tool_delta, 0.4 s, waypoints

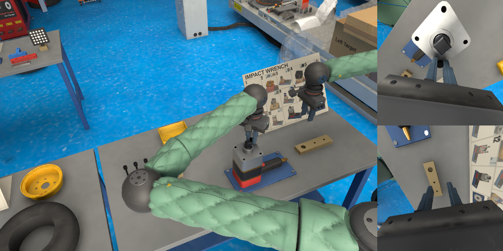R 426 865 973, 0 100 0, -35 0 94, 34. L 170 847 836, 0 100 0, -83 0 56, 15. Camera 1035, -6 67 74, 100 9 0

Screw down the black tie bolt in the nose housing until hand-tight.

R500500500 L500500499500500490515
